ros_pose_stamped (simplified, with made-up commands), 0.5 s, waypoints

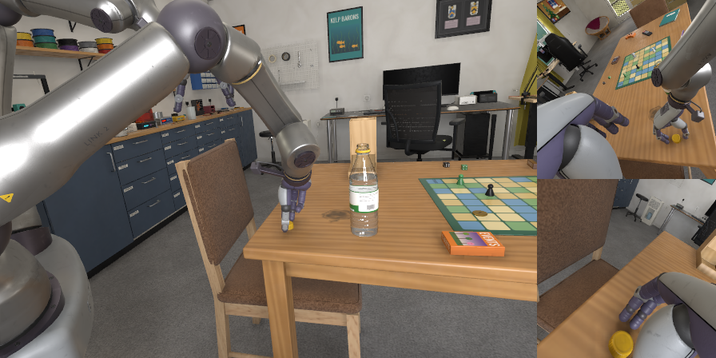R 588 -122 770, -12 12 -99, 73 68 0, 49, tips 17 19 137, 26 84 138, 6 85 138, -11 31 88. L 464 -10 1083, 0 0 -100, -93 36 0, 106, tips 17 12 136, 28 -115 137, 6 -116 138, -18 -116 134. Camera 123 -700 1099, 57 78 -28, 79 -61 -10
right_pose: {position: {x: 0.5877, y: -0.1224, z: 0.7704}, orientation: {x: -0.396, y: -0.914, z: -0.033, w: 0.079}}
right_gripper: {position: 0.0494}
right_thumb: {thumb_x: 0.0168, thumb_y: 0.0188, thumb_z: 0.1369}
right_index: {index_x: 0.0255, index_y: 0.0845, index_z: 0.1376}
right_middle: {middle_x: 0.0055, middle_y: 0.0850, middle_z: 0.1380}
right_ring: {ring_x: -0.0109, ring_y: 0.0306, ring_z: 0.0878}
left_pose: {position: {x: 0.4636, y: -0.0096, z: 1.0831}, orientation: {x: 0.566, y: -0.824, z: 0.000, w: 0.000}}
left_gripper: {position: 0.1056}
left_thumb: {thumb_x: 0.0165, thumb_y: 0.0121, thumb_z: 0.1358}
left_index: {index_x: 0.0284, index_y: -0.1149, index_z: 0.1373}
left_middle: {middle_x: 0.0055, middle_y: -0.1156, middle_z: 0.1378}
left_ring: {ring_x: -0.0176, ring_y: -0.1161, ring_z: 0.1338}

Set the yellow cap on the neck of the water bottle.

right_pose: {position: {x: 0.5886, y: -0.1223, z: 0.7663}, orientation: {x: -0.396, y: -0.914, z: -0.034, w: 0.078}}
right_gripper: {position: 0.0437}
right_thumb: {thumb_x: 0.0168, thumb_y: 0.0238, thumb_z: 0.1368}
right_index: {index_x: 0.0255, index_y: 0.0835, index_z: 0.1376}
right_middle: {middle_x: 0.0055, middle_y: 0.0824, middle_z: 0.1377}
right_ring: {ring_x: -0.0109, ring_y: 0.0305, ring_z: 0.0877}
left_pose: {position: {x: 0.4636, y: -0.0096, z: 1.0832}, orientation: {x: 0.566, y: -0.824, z: 0.000, w: 0.000}}
